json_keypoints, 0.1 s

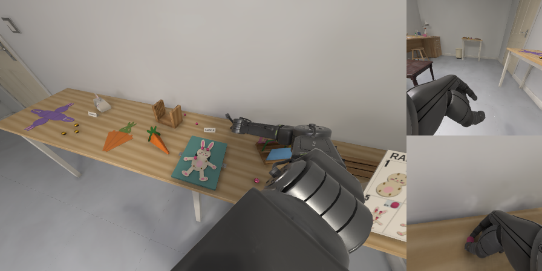R 486 -610 12, 56 -3 -83, -6 -100 0, 3, tips 14 28 105, 13 50 105, 6 37 55, -8 34 50, -18 33 45. L 380 427 19, 56 -43 -71, -61 -79 -1, 14, tips 12 -20 105, 13 -58 105, 6 -37 62, -8 -34 55, -18 -33 50. Base. Head -40 46. Camera 113 -52 607, 53 -45 -72, -64 -77 0
{"right": {"points": [419.3, -606.0, 111.2, 487.1, -598.5, 11.9, 485.7, -621.3, 11.8], "thumb": [13.7, 28.1, 104.6], "index": [13.1, 50.4, 105.3], "middle": [5.7, 36.6, 54.6], "ring": [-8.0, 33.7, 49.6], "little": [-17.6, 33.0, 44.7]}, "left": {"points": [312.3, 478.1, 104.2, 369.3, 413.3, 19.0, 390.2, 440.5, 19.2], "thumb": [12.5, -20.4, 104.5], "index": [12.7, -57.9, 105.3], "middle": [5.5, -36.7, 61.9], "ring": [-8.3, -33.6, 55.4], "little": [-17.6, -33.1, 50.1]}, "base": [0.0, 0.0, 0.000], "head": [-0.699, 0.804]}

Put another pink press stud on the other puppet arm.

{"right": {"points": [419.3, -606.1, 114.1, 486.9, -599.8, 14.7, 485.8, -619.8, 14.7], "thumb": [13.7, 34.5, 102.6], "index": [14.1, 43.9, 103.4], "middle": [5.7, 37.0, 53.4], "ring": [-8.0, 34.2, 48.3], "little": [-17.3, 32.9, 44.6]}, "left": {"points": [312.2, 478.1, 104.2, 369.2, 413.4, 19.0, 390.1, 440.5, 19.2], "thumb": [12.7, -20.2, 104.5], "index": [12.4, -57.2, 105.2], "middle": [5.5, -37.0, 61.4], "ring": [-8.4, -33.6, 55.5], "little": [-17.5, -33.0, 49.9]}, "base": [0.1, 0.0, 0.000], "head": [-0.698, 0.804]}
